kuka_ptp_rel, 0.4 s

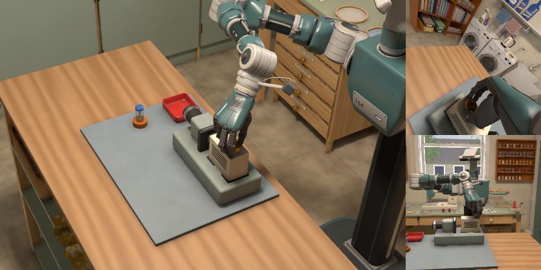R joints 107 45 -91 118 76 -71 55, 507 -43 172, 0 1 -100, 93 38 0, 28, tips 15 23 124, 24 67 125, 6 67 125, -10 40 66, -21 39 60. Torso joints 586. Base. Camera 1271 983 1304, -41 -64 -65, -85 52 3

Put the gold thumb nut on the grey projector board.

PTP_REL {A1 0.08, A2 0.34, A3 0.12, A4 0.53, A5 0.08, A6 -0.17, A7 0.16}
GRIP(6.0)
SET_thumb({thumb_x 1.0, thumb_y 19.4, thumb_z -4.5})
SET_index({index_x -1.1, index_y -4.5, index_z -2.0})
SET_middle({middle_x 0.0, middle_y -4.3, middle_z -3.1})
SET_ring({ring_x 0.1, ring_y 0.1, ring_z -2.3})
SET_little({little_x -0.3, little_y 0.5, little_z -2.5})
